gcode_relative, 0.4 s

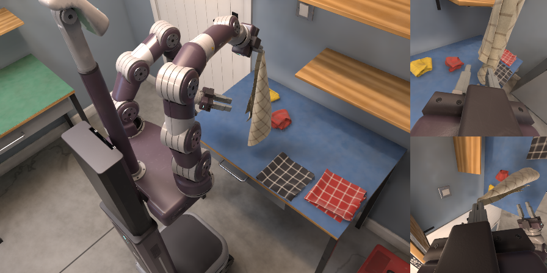R 485 -104 1348, 69 2 -72, -71 -17 -69, 1. L 446 12 1032, 61 -72 -34, -76 -65 1, 36. Base. Camera -303 -723 2066, 41 50 -76, 70 -71 -9

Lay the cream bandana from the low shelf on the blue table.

T1 G91 G1 X4.6 Y1.4 Z-0.2 A-0.1 B0.3 C-3.5 S0.0
T2 G91 G1 X-3.7 Y-15.0 Z-1.6 A0.4 B0.2 C11.3 S34.9
